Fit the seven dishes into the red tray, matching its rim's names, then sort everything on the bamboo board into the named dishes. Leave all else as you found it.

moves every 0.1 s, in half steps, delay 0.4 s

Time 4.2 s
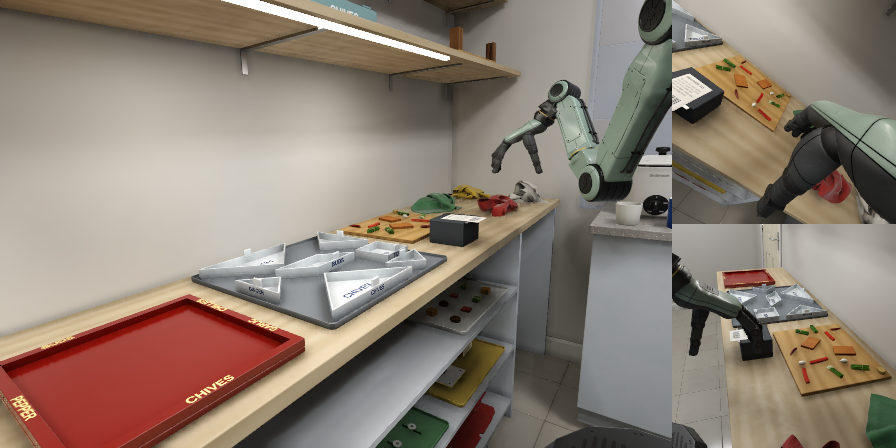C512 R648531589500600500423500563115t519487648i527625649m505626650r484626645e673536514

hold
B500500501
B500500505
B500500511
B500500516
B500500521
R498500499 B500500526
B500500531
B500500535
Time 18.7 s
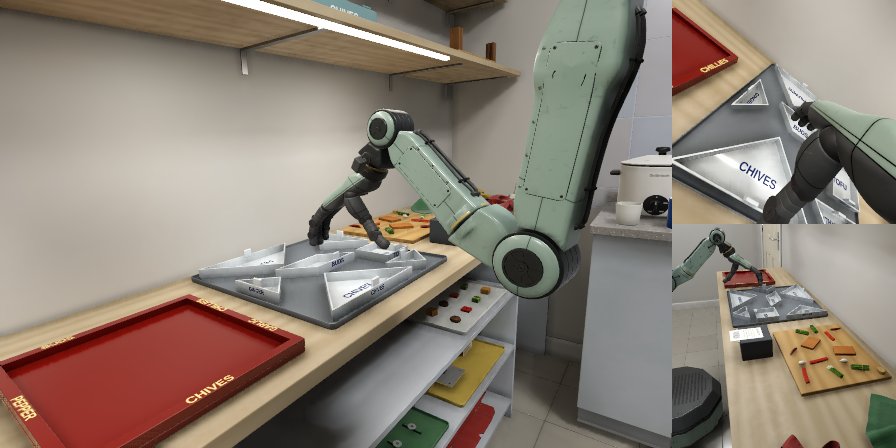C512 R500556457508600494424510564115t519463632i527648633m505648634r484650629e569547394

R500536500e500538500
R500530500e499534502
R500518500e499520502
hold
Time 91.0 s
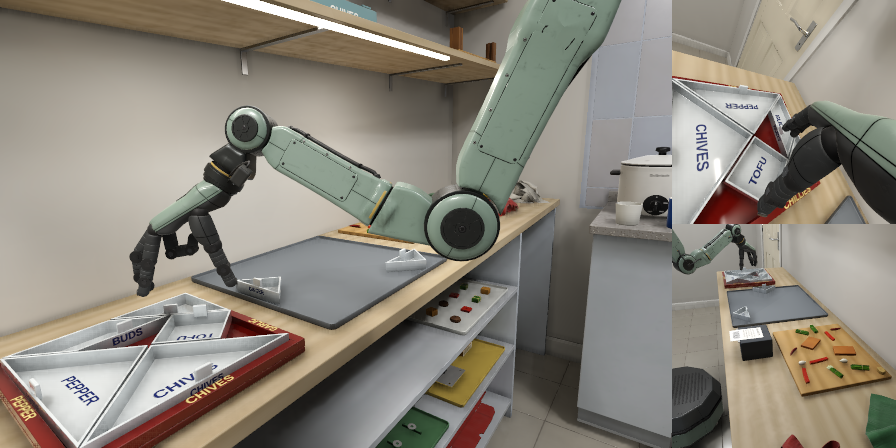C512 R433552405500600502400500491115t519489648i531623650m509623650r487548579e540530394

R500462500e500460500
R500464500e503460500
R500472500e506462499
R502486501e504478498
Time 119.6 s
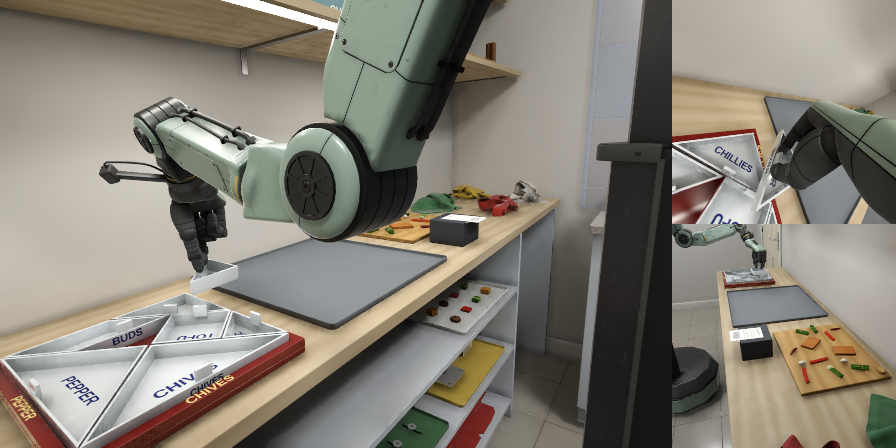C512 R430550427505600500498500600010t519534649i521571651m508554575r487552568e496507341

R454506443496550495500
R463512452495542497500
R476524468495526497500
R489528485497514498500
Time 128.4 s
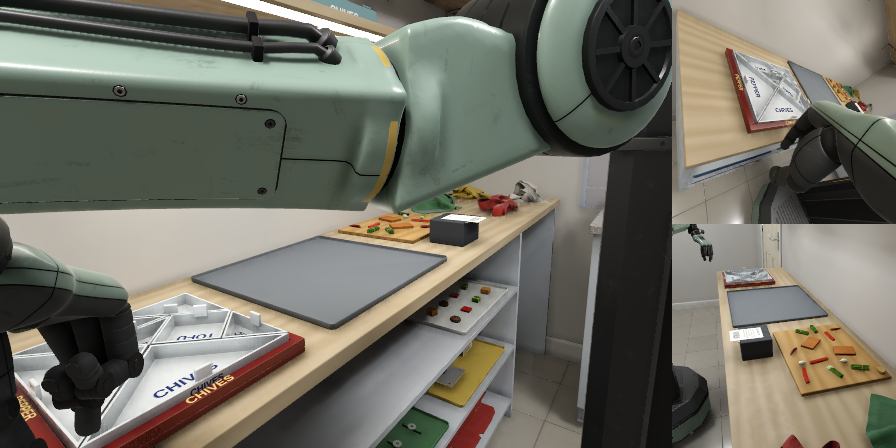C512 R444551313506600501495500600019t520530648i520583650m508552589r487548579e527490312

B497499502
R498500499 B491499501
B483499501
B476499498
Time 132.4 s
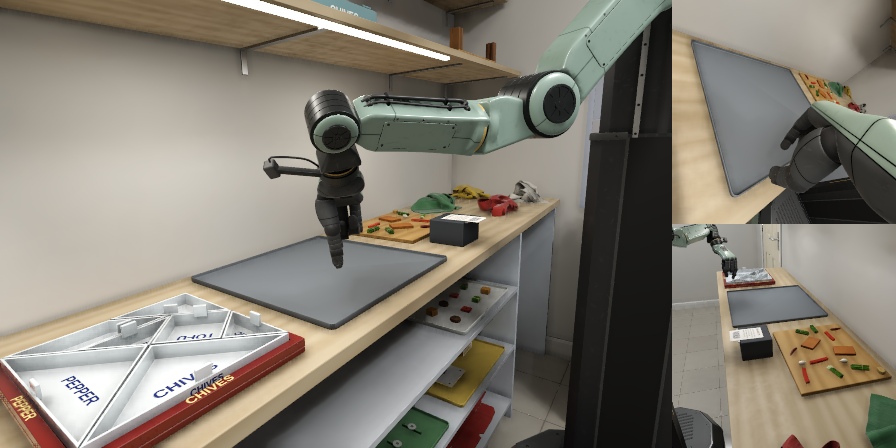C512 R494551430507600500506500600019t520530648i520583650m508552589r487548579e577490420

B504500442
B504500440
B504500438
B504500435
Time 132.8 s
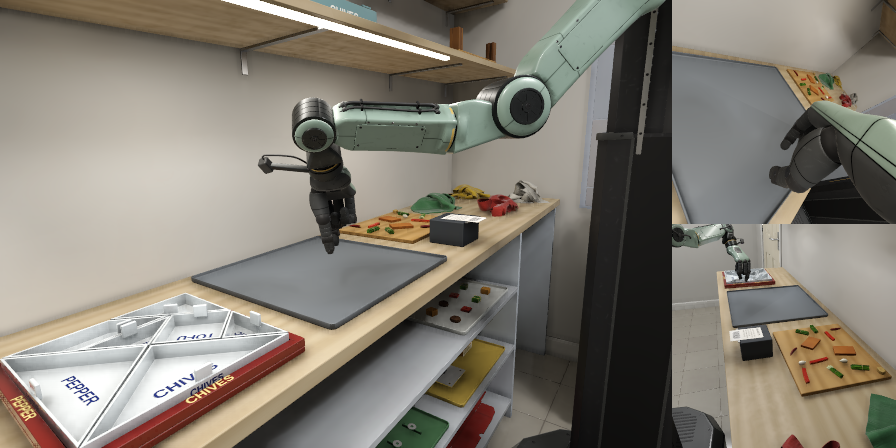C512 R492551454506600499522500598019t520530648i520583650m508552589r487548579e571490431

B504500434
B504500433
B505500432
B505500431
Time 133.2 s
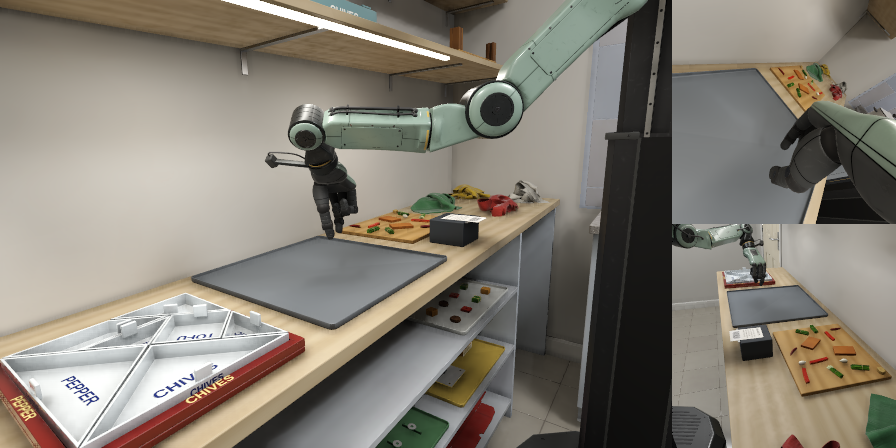C512 R494551484506600498540500592019t520530648i520583650m508552589r487548579e568490446

R500500500 B505500429
B505500429
B504500429
B504500430
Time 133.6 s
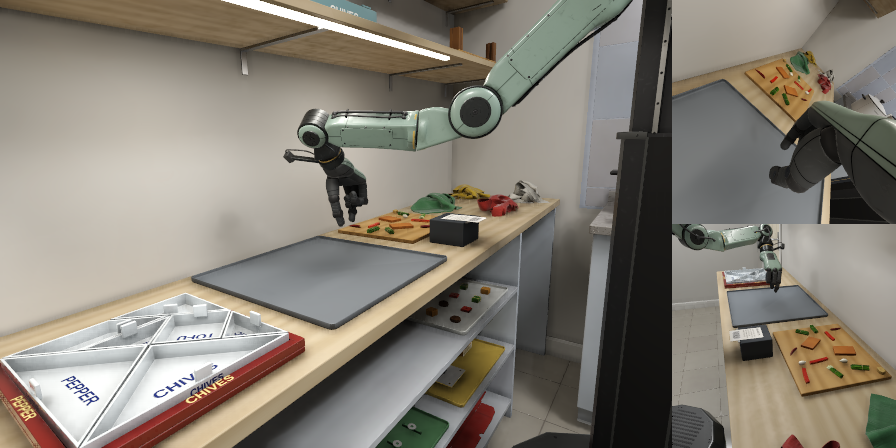C512 R503551515506600496558500582019t520530648i520583650m508552589r487548579e567490463

B505500431
B505500431
B505500432
B504500434
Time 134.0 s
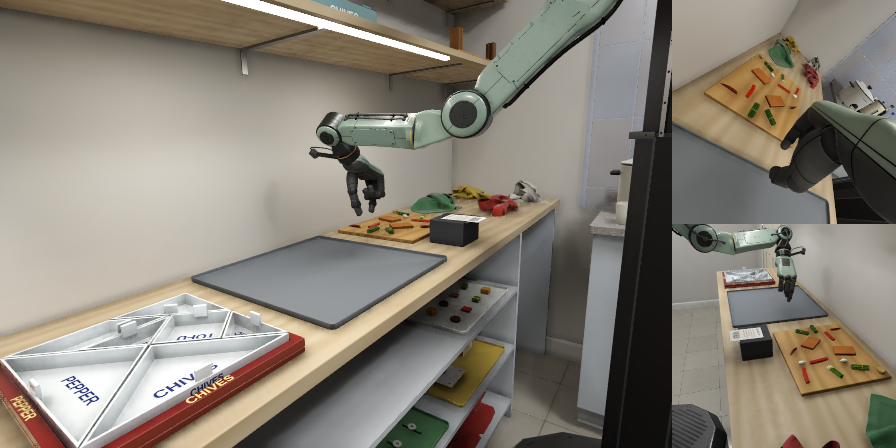C512 R519551546505600495574500567019t520530648i520583650m508552589r487548579e570490481

B504500435
B504500437
B504500438
B504500441
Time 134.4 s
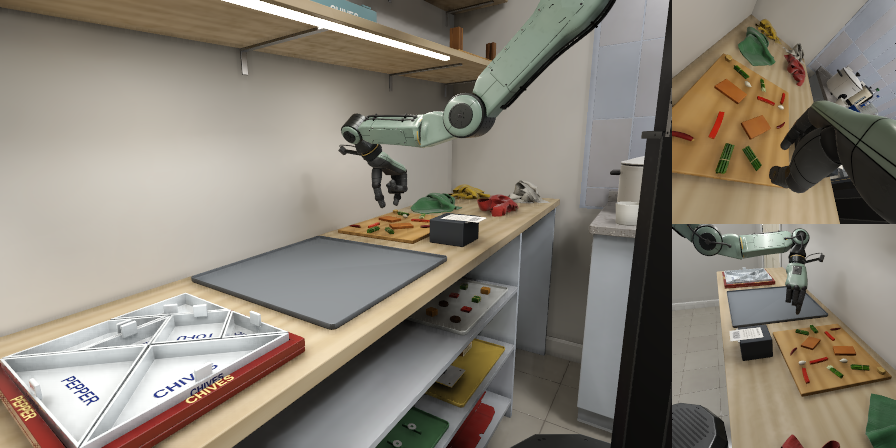C512 R541551572504600494587500550019t520530648i520583650m508552589r487548579e577490498

B504500443
B504500446
B504500449
B504500452
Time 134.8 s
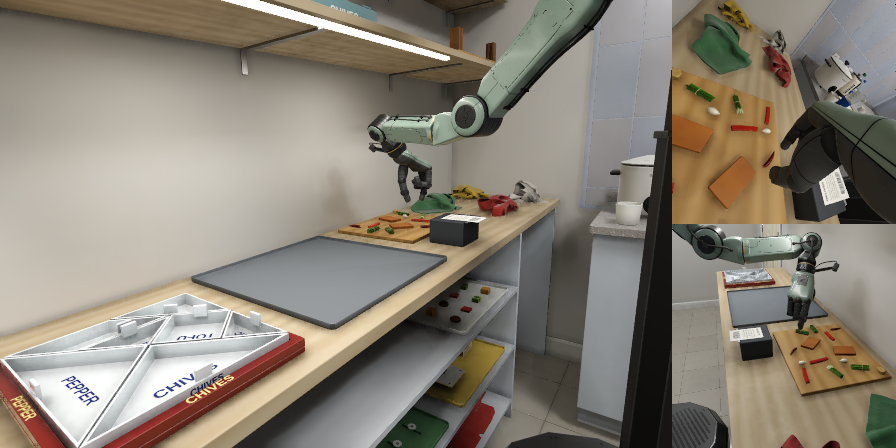C512 R565551591502600494595500532019t520530648i520583650m508552589r487548579e587490511

B503500455
R498500499 B503500459
B502500463
B502500467
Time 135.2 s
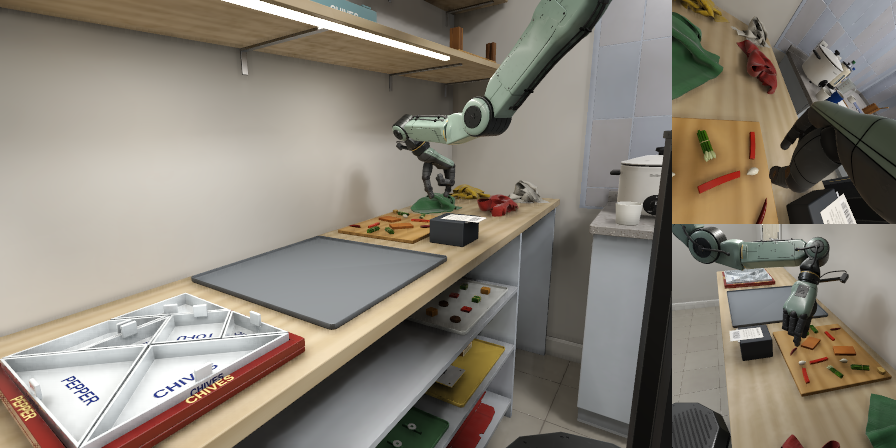C512 R589551604501600493599500515019t520530648i520583650m508552589r487548579e597490521

B502500470
B502500474
B502500478
R498498499 B501500483
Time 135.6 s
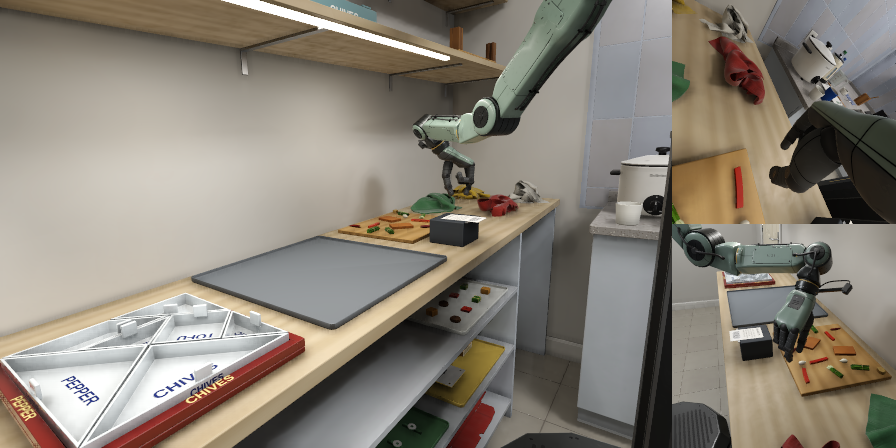C512 R606551610500600493600500504019t520530648i520583650m508552589r487548579e605490528

R496498499 B501500487
B501500491
R500500500
hold
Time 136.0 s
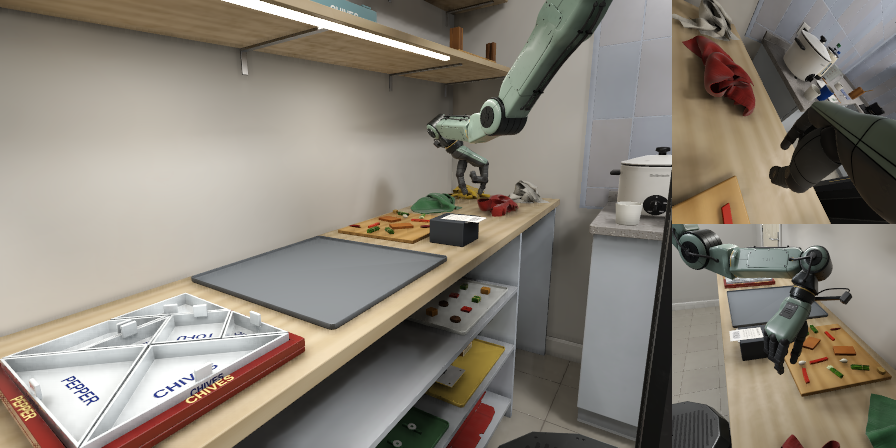C512 R621551613500600493600500494019t520530648i520583650m508552589r487548579e611490531

hold
hold
R476492493500484500500t499496500i499504500 B500500500
R447482485502464501500t499492500i499507500
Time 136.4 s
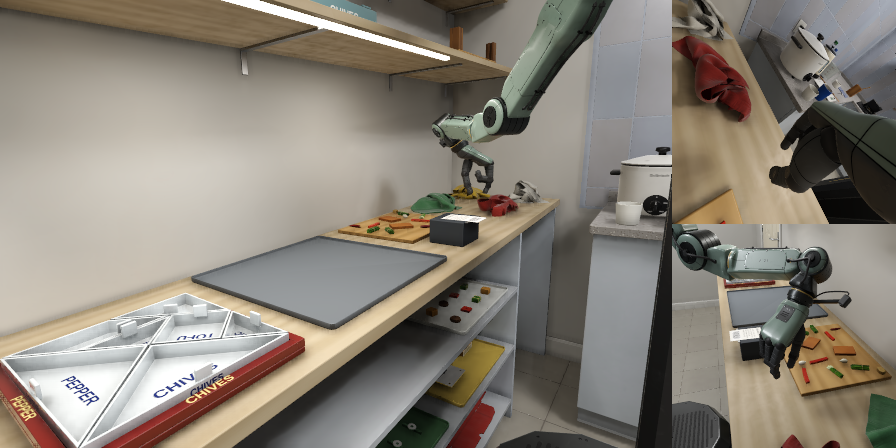C512 R625551614500600493600500491019t520530648i520583650m508552589r487548579e613490532

R426476477503450500500t500489500i500510500
R414472473503442500500i500508500
R400468471503434500500t500495500
R393466468502426501500
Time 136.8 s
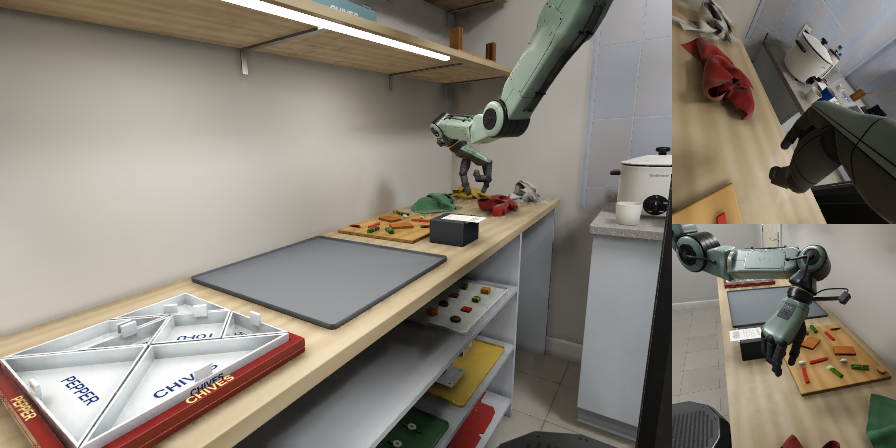C512 R622550613500600493600500500022t520528648i520585650m508552589r487548579e612491530

R388464467502422501500
R387462466503422502500
R384462467502422504500
R385464468502422504500
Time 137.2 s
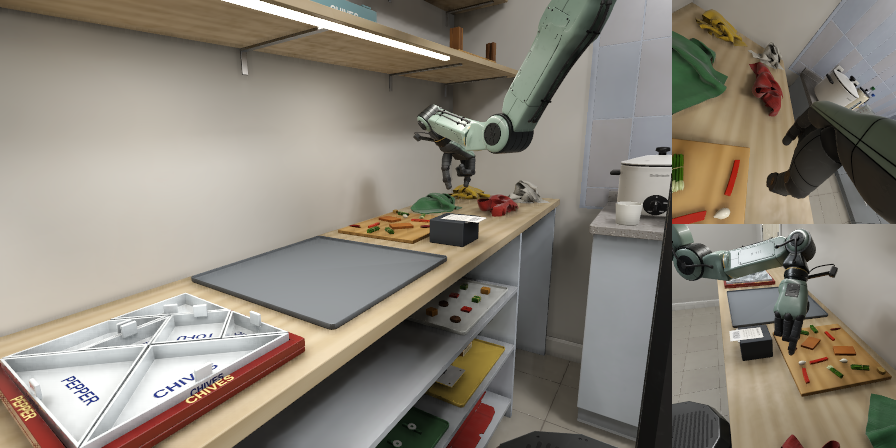C512 R602543607503600496589499545036t519518648i520594650m508552589r487548579e608501516

R388464467502422504500
R393464468499424504500
R408468474499436504500
R432476481499452504500
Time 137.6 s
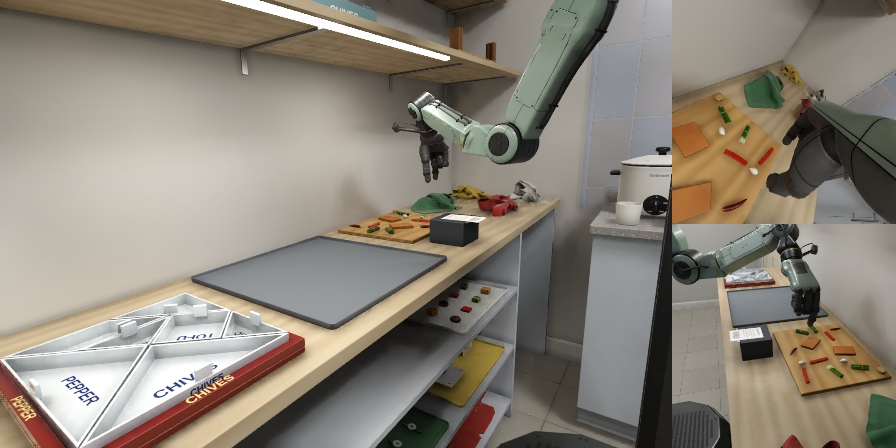C512 R576534600503600500548499588036t519518649i520594650m508552589r487548579e605507503

R459486488499472504500
hold
R497498500
hold
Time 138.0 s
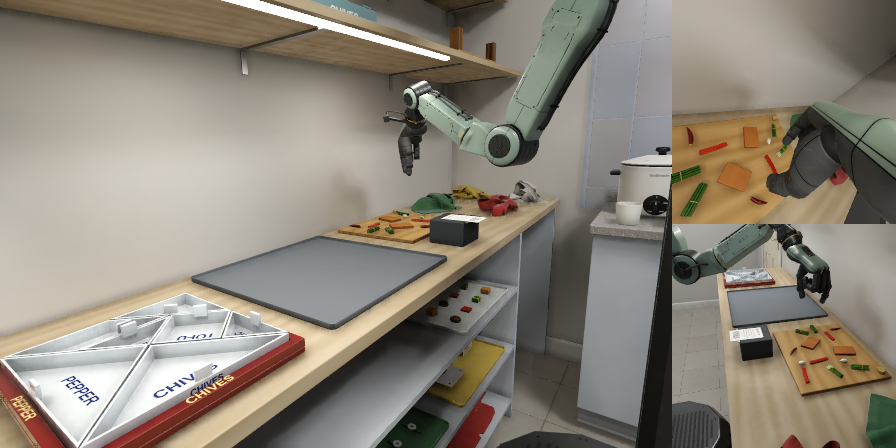C512 R555527594502600501498499600036t519518649i520594650m508552589r487548579e604508500

hold
R500504500
R500514500500498500500e500512500
R500526500e500526500
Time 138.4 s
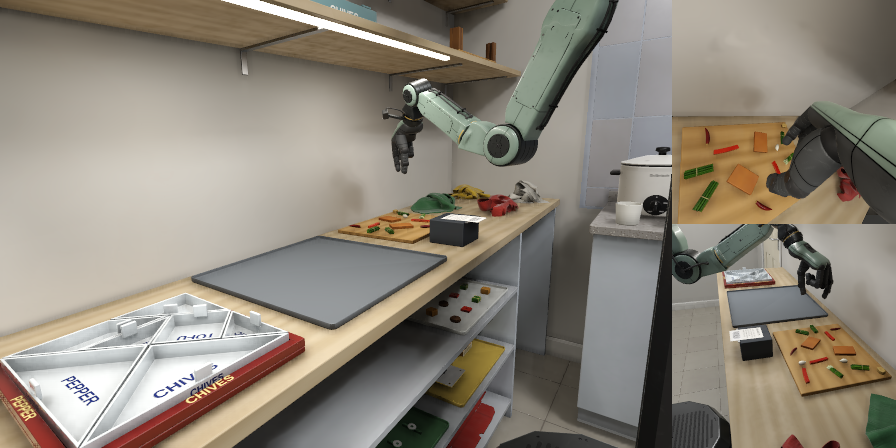C512 R551526593500600501490499600036t519518649i520594650m508552589r487548579e603508500

R500536500e500536500
R500544500e501540498
R500550500e502542497
R500546500e501542498
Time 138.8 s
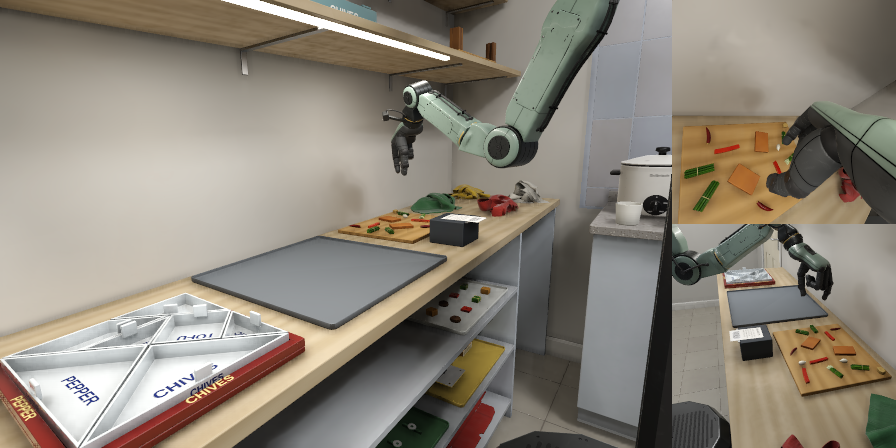C512 R551528593500600501489499599036t519518649i520594650m508552589r487548579e603509500

R500540500e500542500
R500538500e500540500
R500540500e500540500
R500540500e500540500
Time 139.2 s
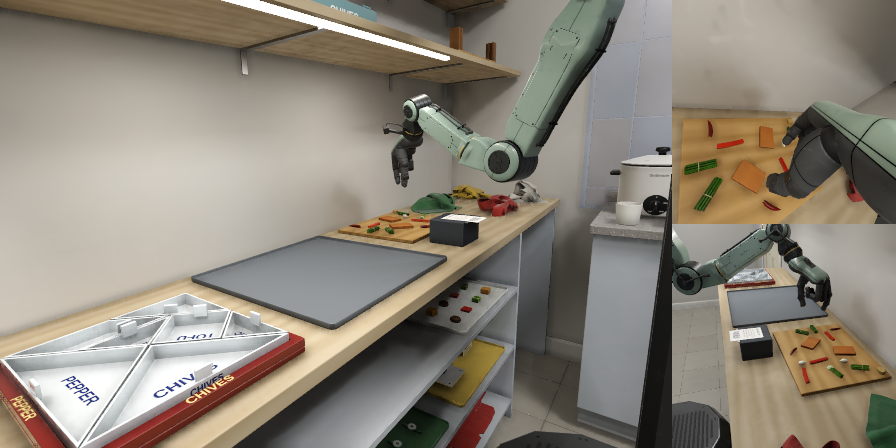C512 R551539593500600501489499599036t519518649i520594650m508552589r487548579e603517499

R500540500e500540500
R500536500e500540500
R500540500e500540500
R500540500e500540500
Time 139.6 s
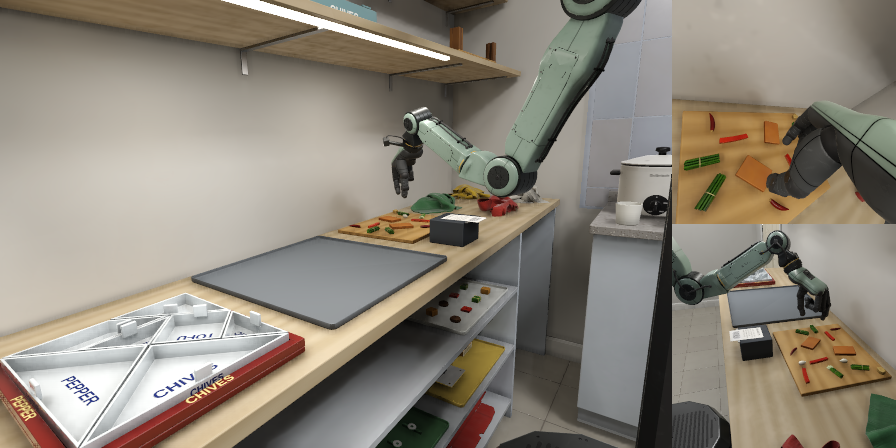C512 R551546593500600501489499599036t519518649i520594650m508552589r487548579e604527499

R500540500e500540500
R500538500e500540500
R500538500e500540500
R500536500e499540502
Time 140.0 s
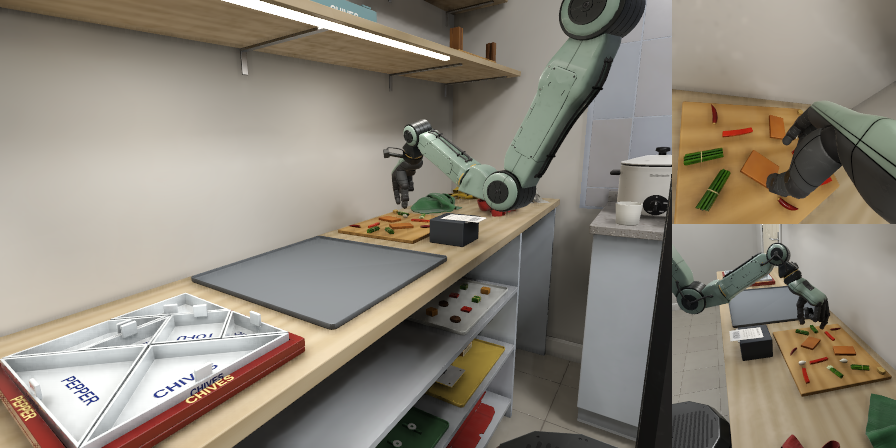C512 R551555593500600501489499599036t519518649i520594650m508552589r487548579e603536499

R500530500e498540503
R500518500e498528503
R500506500
hold
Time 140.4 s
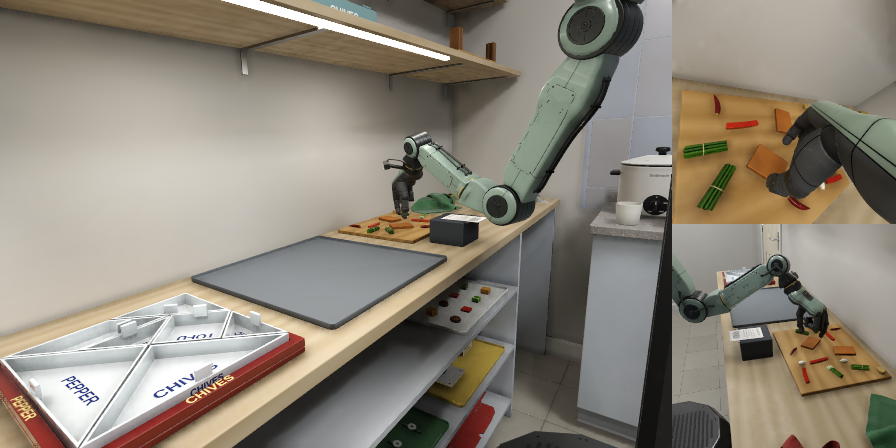C512 R551565593500600501489499599036t519518649i520594650m508552589r487548579e603544499

hold
hold
R500504500
R500512500500502500500
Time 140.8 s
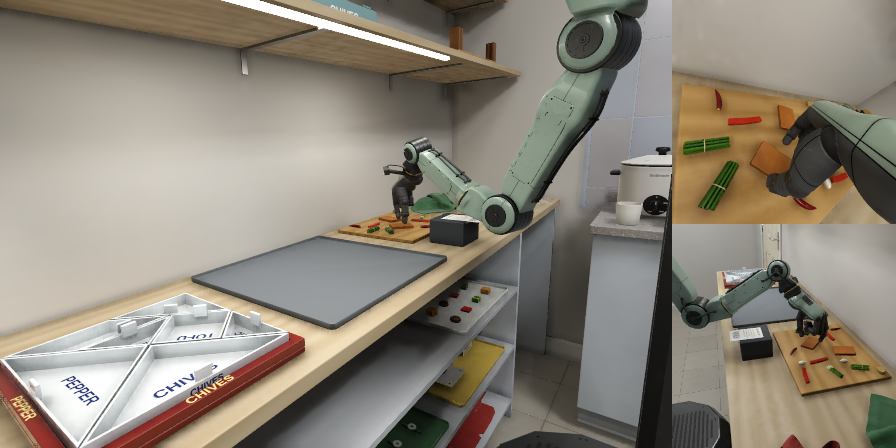C512 R551568593500600501489499599036t519518649i520594650m508552589r487548579e603550500

R501522498
R500526497
R498526499
R500516500
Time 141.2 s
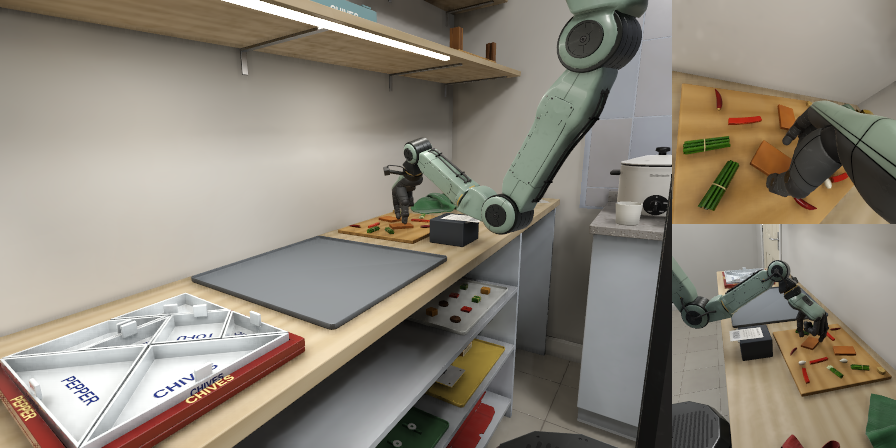C512 R551569593500600501490499599036t519518649i520594650m508552589r487548579e603550500

hold
hold
Rt500505500i500497500
Rt500506500i500495500
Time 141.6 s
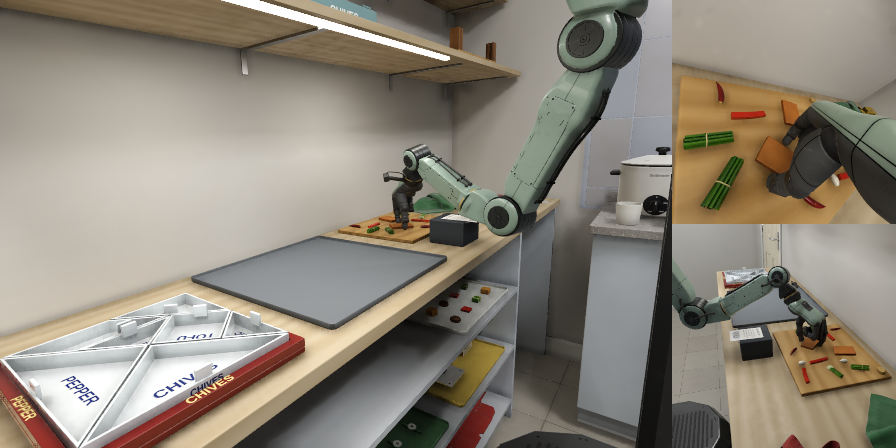C512 R551574593500600501490499600037t519518648i520594650m508552589r487548579e604551498

R500504500
Ri500495500
Rt500504500i500495500
Ri500495500
Rt500504500i500494500
Rt501500500i500499500
Rt501504499i501496499m500500499r500500499
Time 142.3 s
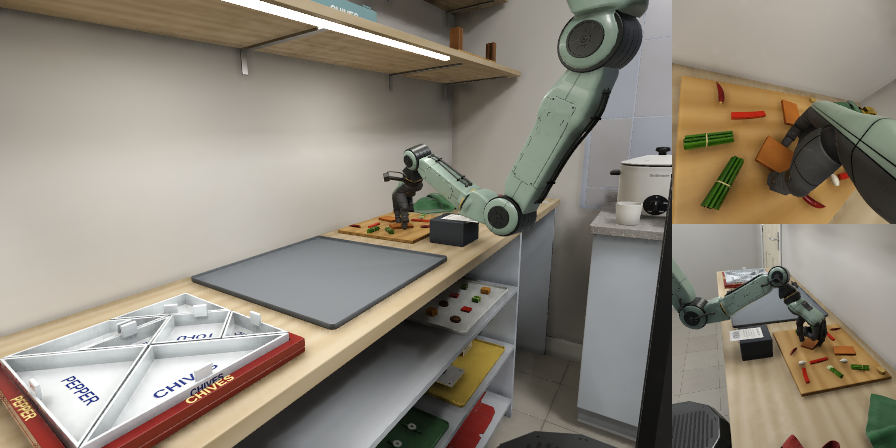C512 R551574593500600501490499600031t519521649i520590650m508552589r487548579e604551498

Rt501506499i501494499m500500496r500500497
Rr500500496
R500502500m500500496
Rm500500496r500500497
Rt500506499m500500496r500500497
R500500500
Rt500506500i500495499m500501497r500501498
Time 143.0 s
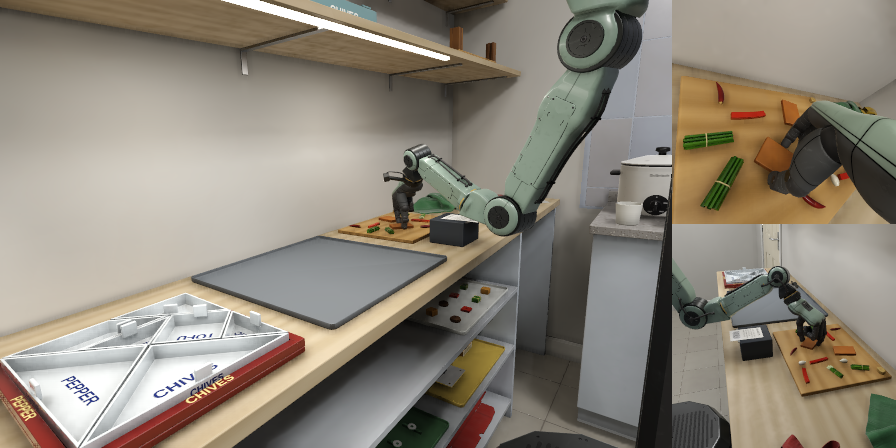C512 R551574593500600501490499600029t519522648i520587650m508552586r487548577e604551498

R500496500
R500494500
R500488500r500501498
R500482500
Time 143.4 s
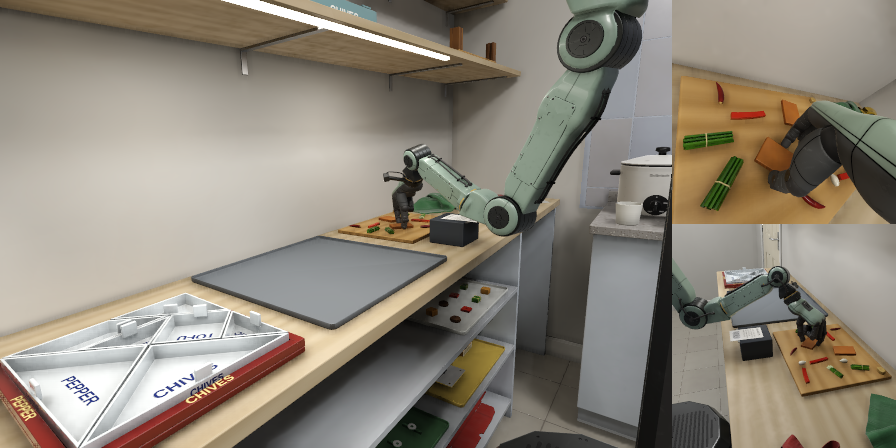C512 R551574593500600501490499600027t519523648i520586650m508552582r487548573e604551498

R500478500
R500478500i501494499
R500482500
hold
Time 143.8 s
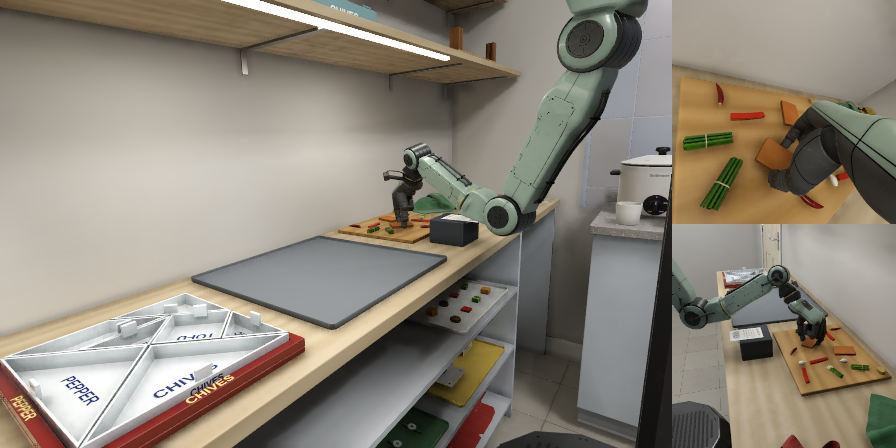C512 R551573593500600501490499600026t519524649i520586650m508553580r487549572e604551499

hold
hold
R493478490500498500500
R482458473500494500500
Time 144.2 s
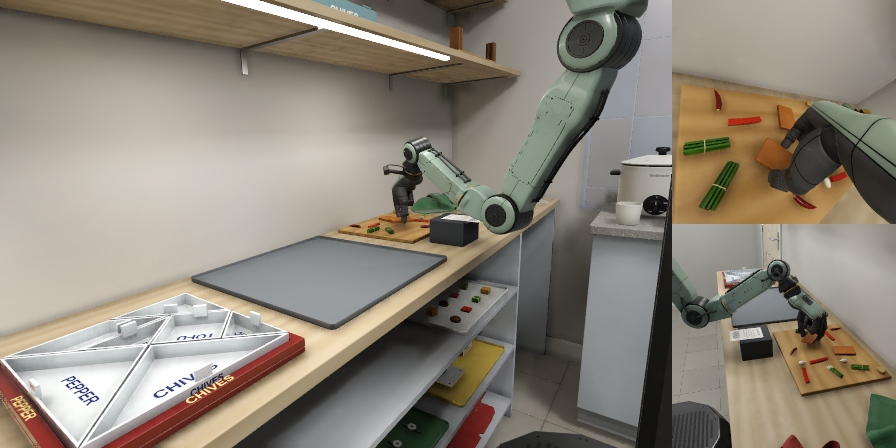C512 R551568593500600501490499600026t519524649i520585649m508553580r487550570e603550500

R464456443498486499500t500506499i500496500
R446466413498480499500
R435480398500476500500
R433490391498474499500
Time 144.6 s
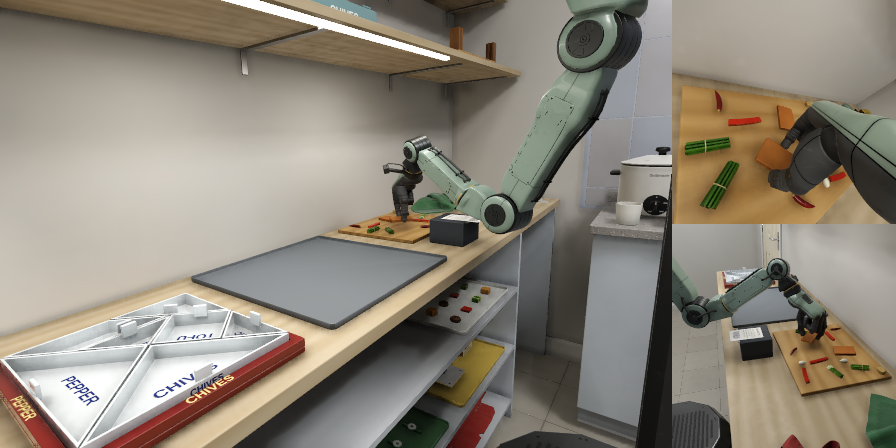C512 R551566592500600501490499599025t519524649i520584649m508553580r487550570e602550500

R431498390498474499500i501494499
R431500390497474500500
R431502390497474500500
R431502390497474500500
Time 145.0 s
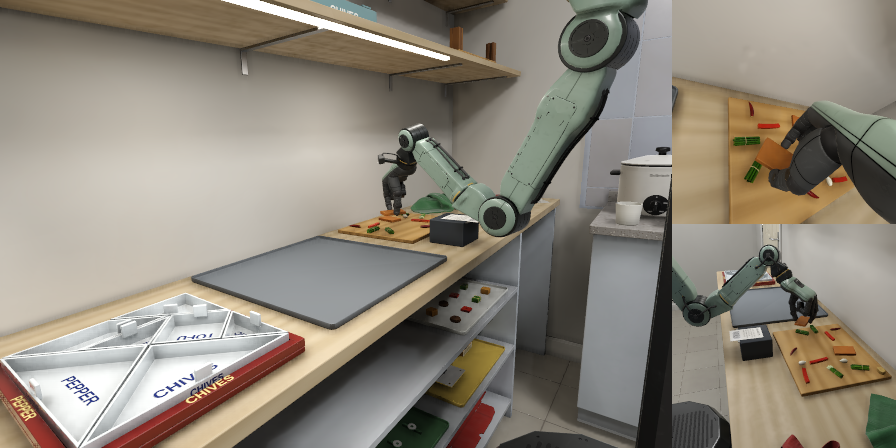C512 R542558578500600501479499598025t519525649i520585650m508553580r487550570e599551495

R431502390497474500500
R431502390497474500500
R431500390497474500500
R431500390497474500500
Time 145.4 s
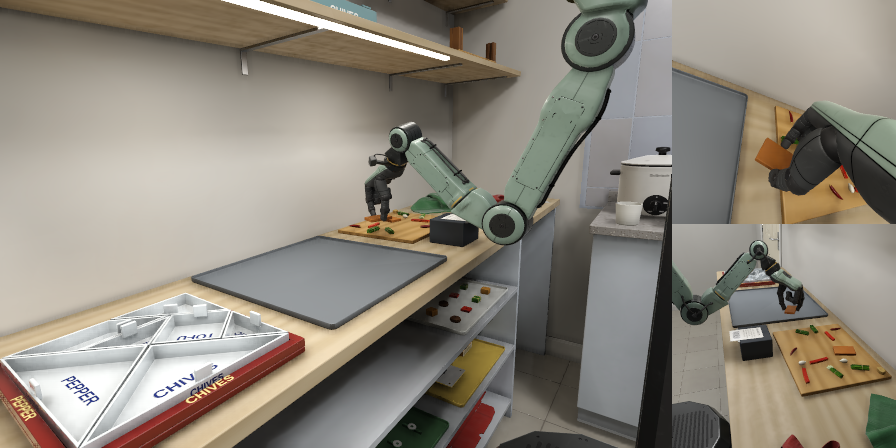C512 R525558551500600502458499591025t519525648i520584650m508553579r487550570e597553485

R431502390497474500500
R430502392499472502500
R430500392499472502500
R431500390497474500500
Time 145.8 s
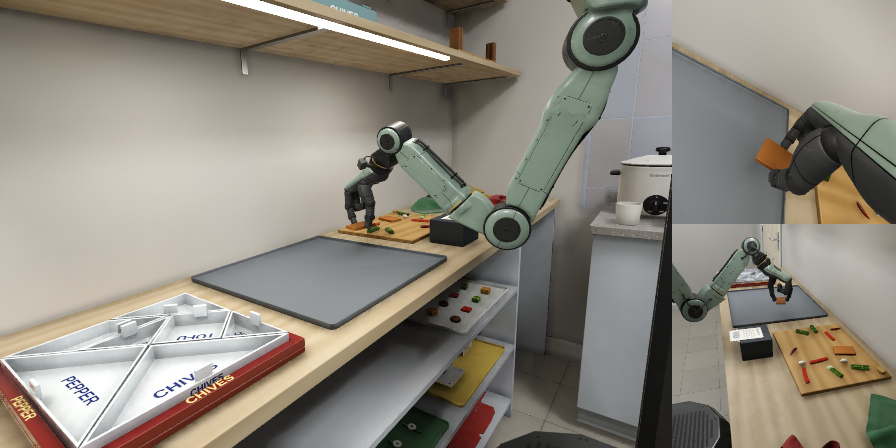C512 R510558527500600501441499581024t519525648i520584650m508553580r487550570e594553478

R431500393497474500500
R431500393499474502500
R431500390499474502500
R431500390499474502500
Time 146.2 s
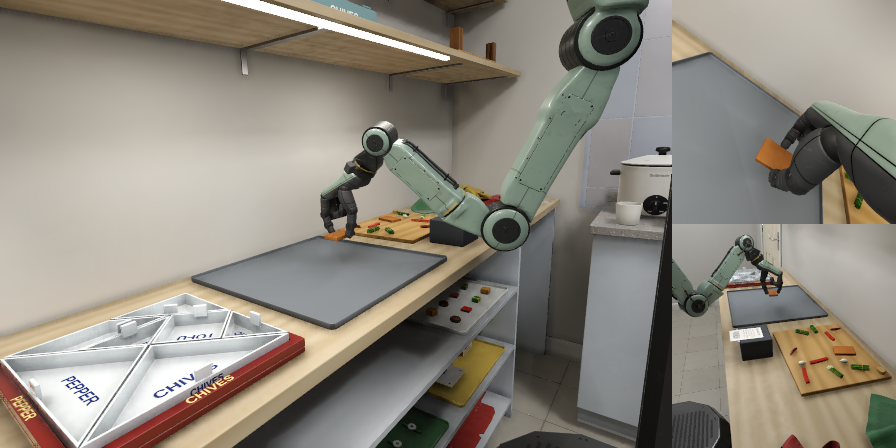C512 R494558502500600501426499567024t519525648i520584650m508553579r487550570e588552471

R431500390497474500500
R431500390497474500500
R430500392499474502500
R430500392499474502500
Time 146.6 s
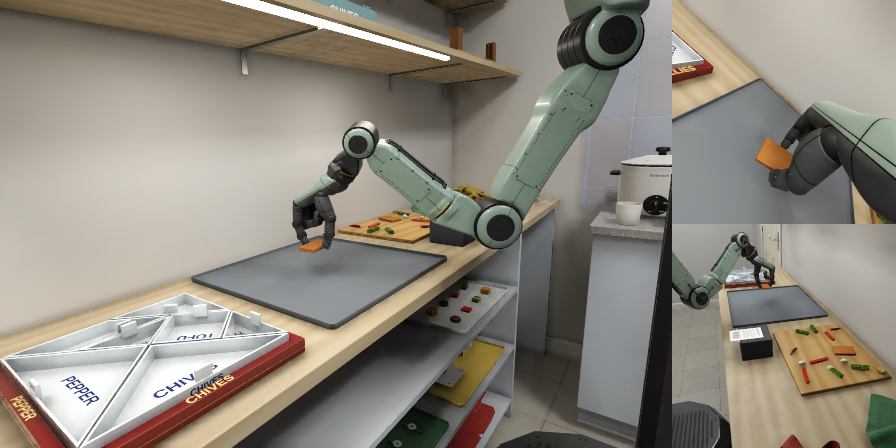C512 R479558478500600501414500551024t519525648i520584650m508553579r487550570e579548465

R431498393499474502500
R431498390498474503500
R431500390498474503500
R431500393499474502500
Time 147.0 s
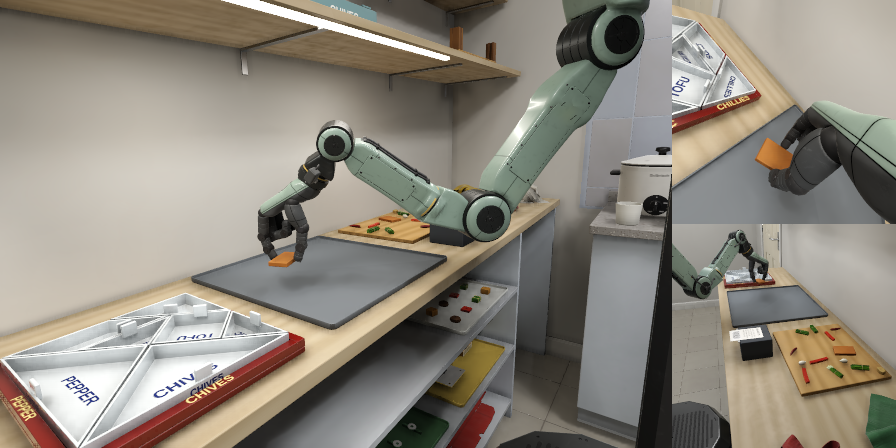C512 R466558457501600500407501536024t519525648i520584650m508553579r487550570e569541457

R437498402498476503500
R445498412498480503500
R453508425498482503500
R461522441498486503500
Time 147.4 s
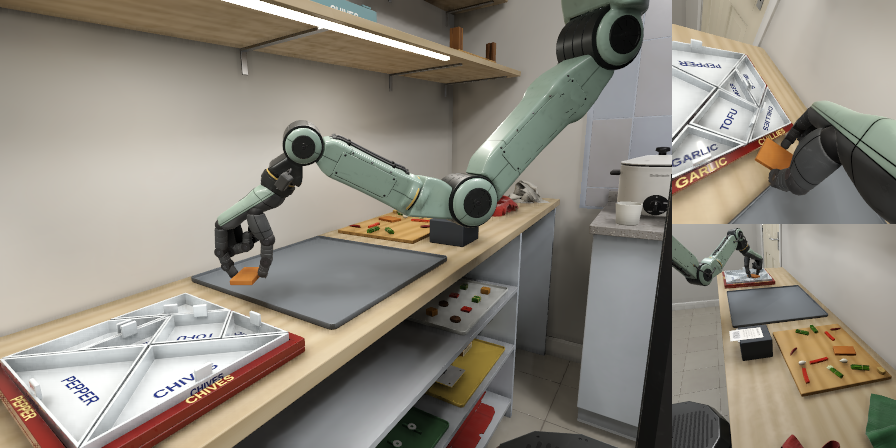C512 R449558430501600501401501514024t519525648i520584650m508553579r487550570e558530447

R475538463498490503500
R489552485
R497552498
R500542503
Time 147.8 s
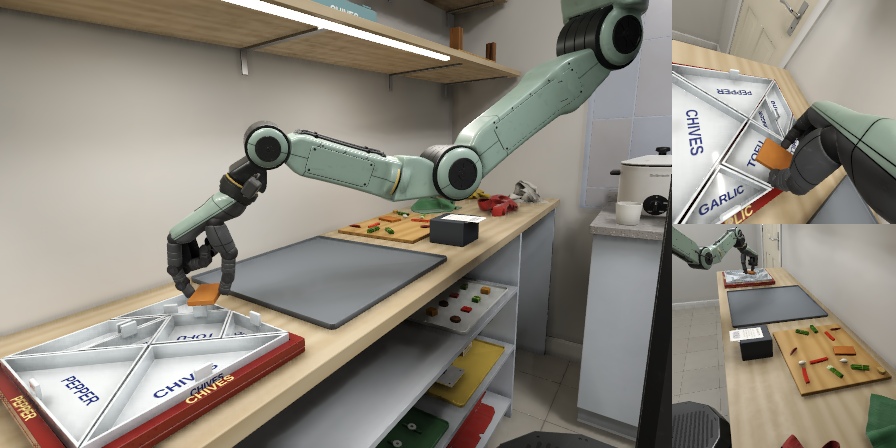C512 R438558412501600501400501499024t519525648i520584650m508553579r487550570e547515439

R500526503
hold
R500502500
hold
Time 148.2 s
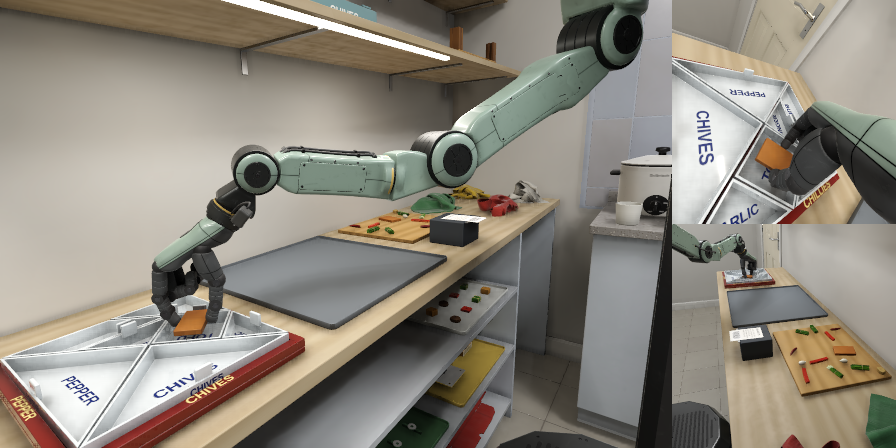C512 R433569405501600500400501493024t519525648i520584650m508553579r487550570e545511437

hold
R500498500t501503500i500498500
R500496500t500501500i500499500
Rt500499500i500501500
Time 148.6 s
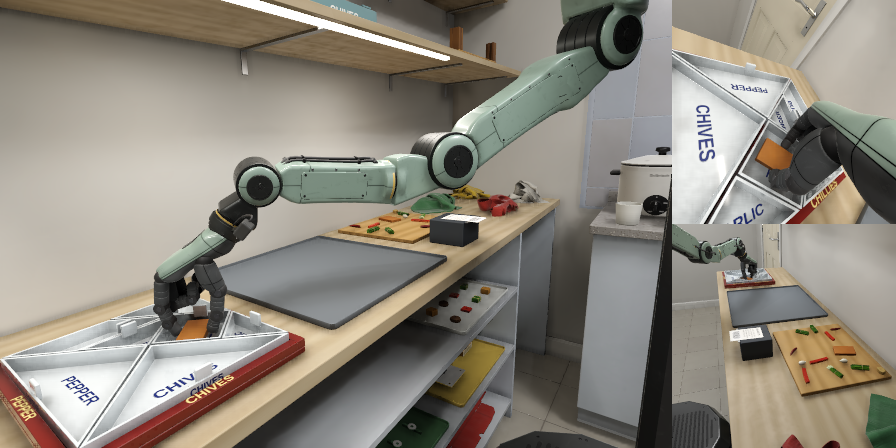C512 R433572405500600500400500493024t519525648i520584650m508553579r487550570e545511437

R500492500
R500472500t500499500i500501500
R500450503t500497500i500504500m500500503r500499502
R508442513500504500500t500494500i500508500m500499506r500499506
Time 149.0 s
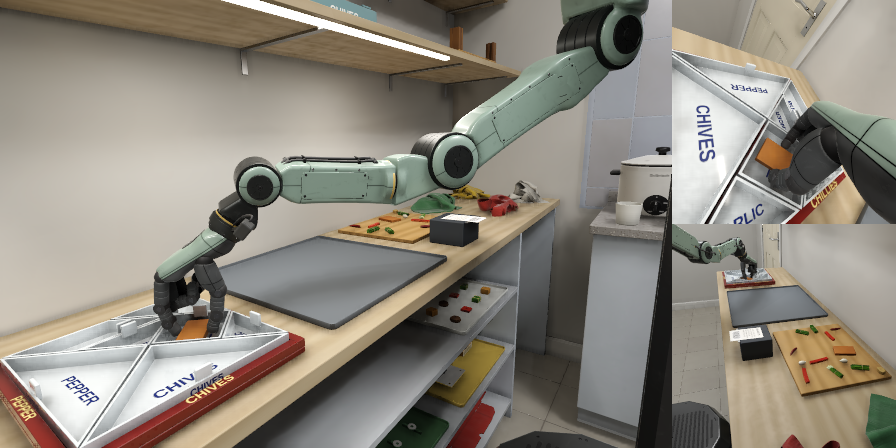C512 R433572405500600500400500493025t519525649i520585650m508553579r487550570e545511437

R515446528501510498500t500495500m500500507r500499507
R526466553501518498500t500497500m500500506r500499506
R539486577501526498500m500500504
R549500596501532498500r500500502
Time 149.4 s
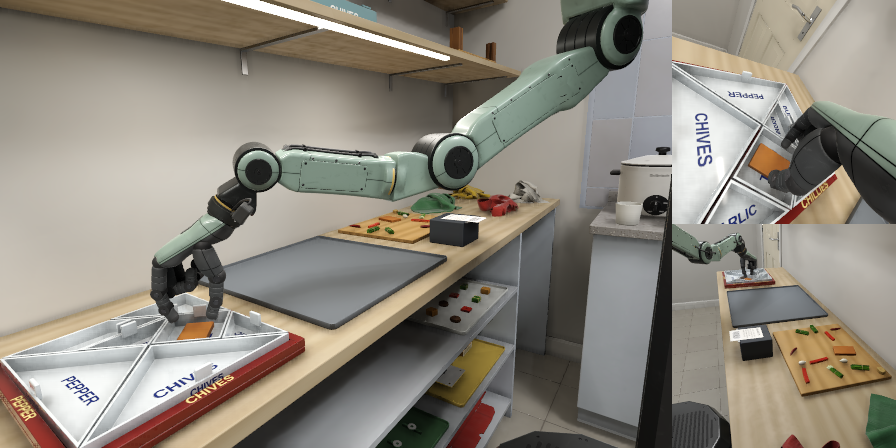C512 R433564405500600500400500494028t519523649i520587650m508553581r487549571e545512437

R555502610501536498500
R560502616501540498500m500500501r500500501
R560502616501540498500
R559502618501540498500
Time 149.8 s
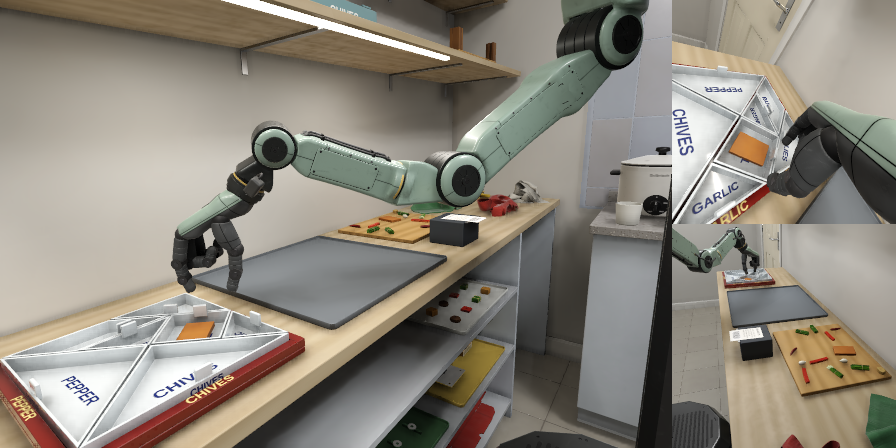C512 R440558418499600500400499510035t519519649i520593650m508553588r487548578e550520441

R558502615501540496500
R560504616501540496500
R559502618502540497500
R560502616502540497500
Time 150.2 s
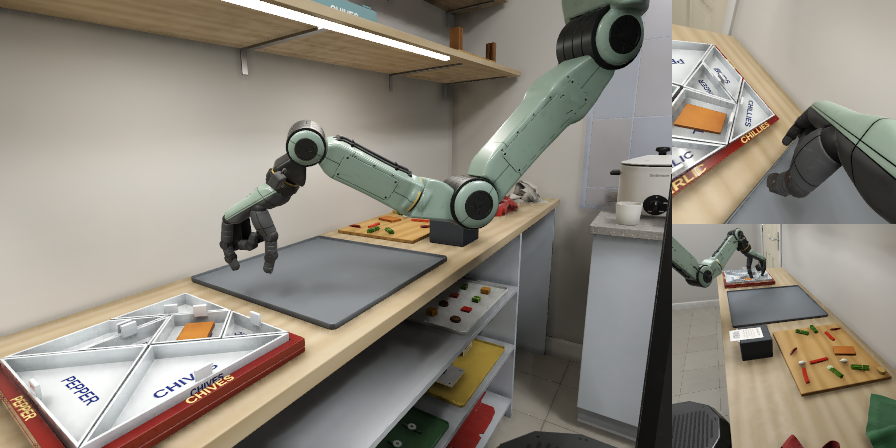C512 R453558443499600499408499538035t519519649i520593650m508552590r487548579e560533450

R560502616501540498500
R559502618501540498500
R559500618504540498500
R559502618502540497500
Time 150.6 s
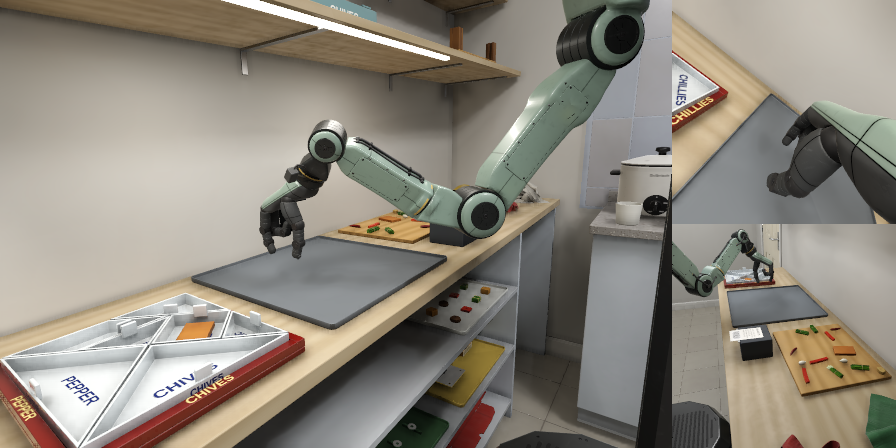C512 R466558469499600499423500564035t519519649i520593650m508552590r487548579e568540458

R560502616501540498500
R560502616501540498500
R559500618501540498500
R561500619502542497500
